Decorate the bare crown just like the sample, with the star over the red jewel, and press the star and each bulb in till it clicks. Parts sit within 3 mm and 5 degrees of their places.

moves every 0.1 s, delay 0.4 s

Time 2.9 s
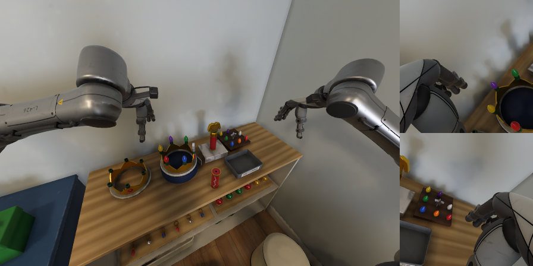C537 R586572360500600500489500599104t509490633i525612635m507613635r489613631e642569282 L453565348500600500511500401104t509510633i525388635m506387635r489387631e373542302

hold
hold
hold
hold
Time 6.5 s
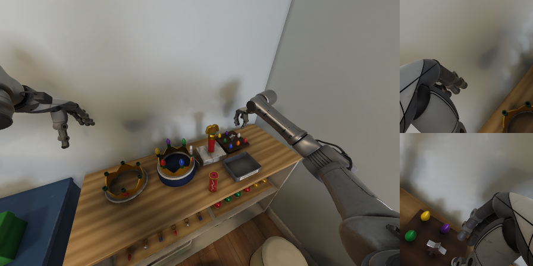C537 R560616424500600498454501589020t516532634i525568635m506569635r489543571e600585322 L392565342500600499511499401104t509510633i525388635m506387635r489387631e345529240

R501501499 L472499495
L476499496
L481498496
L488499497
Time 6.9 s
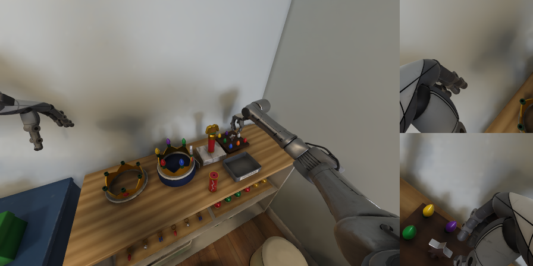C537 R559626427500600499451500587022t515532634i525570635m506569635r489543571e598588323 L375565340500600500511500401104t509510633i525388635m506387635r489387631e347522230

L494499498
L498499498
hold
L501499499
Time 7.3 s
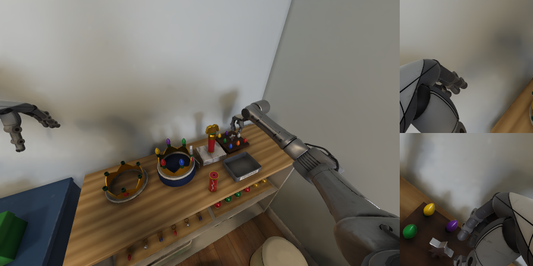C537 R559626427500600500451500587022t515532634i525570635m506569635r489543571e598588323 L365565339500600500511500401104t509510633i525388635m506387635r489387631e348519226

hold
hold
hold
R502499498 L502498498
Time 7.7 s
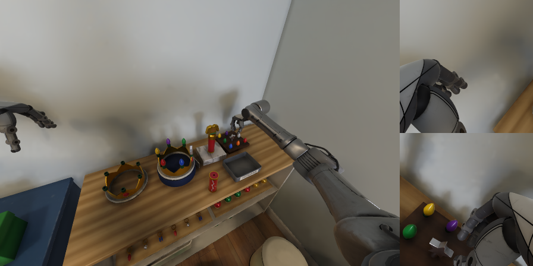C537 R559626427500600500451500587022t515532634i525570635m506569635r489543571e598588323 L364565339500600500511500401104t509510633i525388635m506387635r489387631e348519226

hold
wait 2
R496500497
R491502496
R488508494500502500500
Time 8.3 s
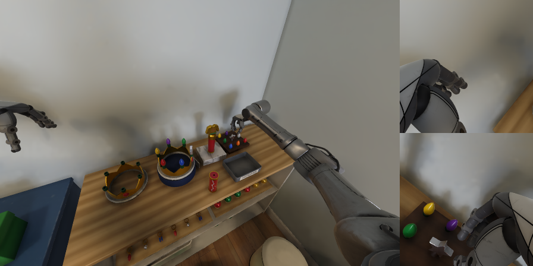C537 R560626427500600500451500587022t515532634i525570635m506569635r489543571e598588322 L364565339500600500511500401104t509510633i525388635m506387635r489387631e348519226

R488512494t500501500i500499500m500498500
R492516496501501500500i500499500m500499500
R497518498501501500500t500506499i500498500m500497499r500500498
R501516499t500502500i500498500m500498500r500500499
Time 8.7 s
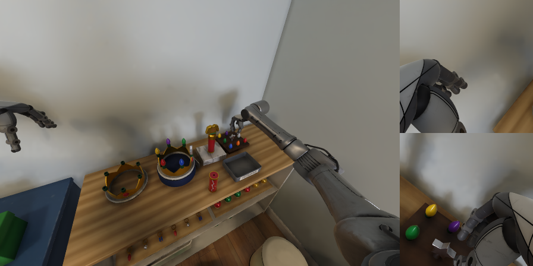C537 R558627426500600500451500587022t515532634i525570635m506569635r489543571e598589322 L364565339500600500511500401104t509510633i525388635m506387635r489387631e348519226

R501510499t500503500i500496500m500496500r500500501
R501505499t500502501i500496500m500496501r500500501
Ri500496500m500496500
Rt501503500i500495500m500495500
